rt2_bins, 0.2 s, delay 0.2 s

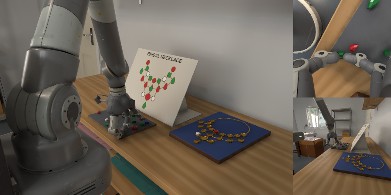R 419 260 817, 6 3 -100, 89 45 7, 7, tips 0 -18 158, 30 118 163, 0 12 160, -30 120 161. Camera -102 -517 1324, 60 71 -36, 76 -65 -3

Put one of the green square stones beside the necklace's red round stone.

0 131 121 137 129 128 121 255 128 128 128 128 128 129 128 128 128 128 126 129
